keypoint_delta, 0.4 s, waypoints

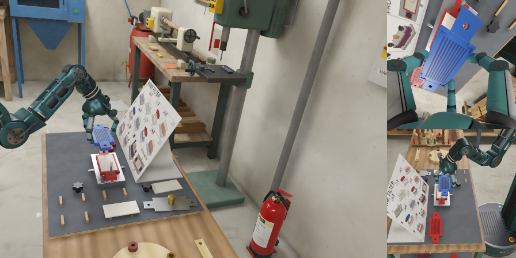R -275 595 1055, 2 100 -1, -92 1 -39, 82, tips 0 -59 152, 38 22 152, -39 23 152. Base. Camera 757, 6 44 89, 99 -14 0

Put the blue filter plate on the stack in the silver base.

R528526479491499493517501503t500520498i493486497m506490498 B500500501
